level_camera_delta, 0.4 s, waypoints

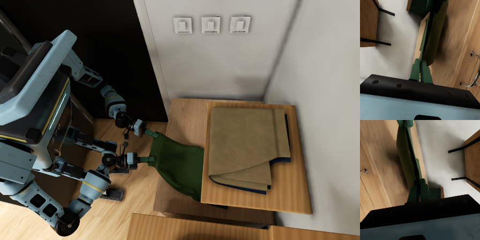R -256 1059 406, 96 26 11, 26 -96 -4, 5. L -242 1056 538, 88 25 -40, -26 97 4, 4. Base. Camera 1817, -9 86 51, 99 10 0

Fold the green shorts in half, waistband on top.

R497491499500500501495 L498490501500500501496
